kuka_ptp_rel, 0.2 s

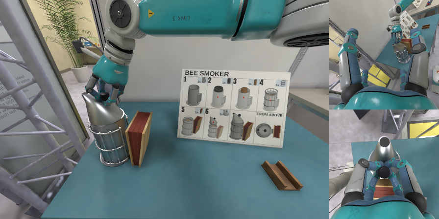R joints 76 10 -67 67 -101 61 -56, 487 131 231, 9 49 -87, 58 -73 -35, 6, tips 0 -10 118, 10 0 119, 0 10 120, -9 0 120. L joints -6 42 46 113 -60 84 -121, 339 427 422, 56 -82 -14, -78 -57 26, 126, tips 0 73 123, 73 0 123, 0 -73 123, -73 0 123. Torso joints 573. Base. Head -6 32. Camera 165 -9 389, 84 -9 -53, -11 -99 0

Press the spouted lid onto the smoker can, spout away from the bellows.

R: PTP_REL {A1 -0.04, A2 -0.20, A3 -0.06, A4 -0.28, A5 -0.03, A6 -0.11, A7 -0.11}
R: GRIP(0.0)
R: SET_thumb({thumb_x 0.0, thumb_y -0.9, thumb_z 0.9})
R: SET_index({index_x 0.0, index_y 0.0, index_z 1.0})
